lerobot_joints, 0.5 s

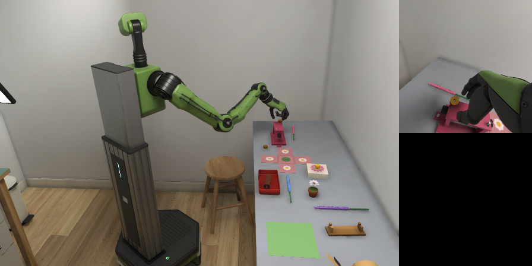R joints 38 25 80 -86 56, 652 -403 130, 24 13 -96, 49 -87 0, 39, tips 15 20 124, 24 74 126, 6 73 126, -10 40 66. Torso joints 681. Base. Camera -822 -1332 872, 61 66 -43, 71 -70 -6
{"j1.pos": 38.0, "j2.pos": 24.9, "j3.pos": 80.5, "j4.pos": -85.7, "j5.pos": 56.3, "grip.pos": 40, "thumb_x.pos": 14.9, "thumb_y.pos": 20.1, "thumb_z.pos": 124.4, "index_x.pos": 24.0, "index_y.pos": 73.9, "index_z.pos": 125.8, "middle_x.pos": 6.5, "middle_y.pos": 73.4, "middle_z.pos": 125.5, "ring_x.pos": -9.8, "ring_y.pos": 40.3, "ring_z.pos": 65.9, "t1.pos": 680.9, "forward.pos": 0.0, "left.pos": 0.0, "turn_left.pos": 0.0}

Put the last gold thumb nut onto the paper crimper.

{"j1.pos": 25.7, "j2.pos": 31.4, "j3.pos": 100.6, "j4.pos": -104.4, "j5.pos": 58.7, "grip.pos": 40, "thumb_x.pos": 15.0, "thumb_y.pos": 20.2, "thumb_z.pos": 124.4, "index_x.pos": 24.0, "index_y.pos": 74.0, "index_z.pos": 125.8, "middle_x.pos": 6.5, "middle_y.pos": 73.4, "middle_z.pos": 125.6, "ring_x.pos": -9.9, "ring_y.pos": 39.8, "ring_z.pos": 66.3, "t1.pos": 680.9, "forward.pos": 0.0, "left.pos": 0.0, "turn_left.pos": 0.0}
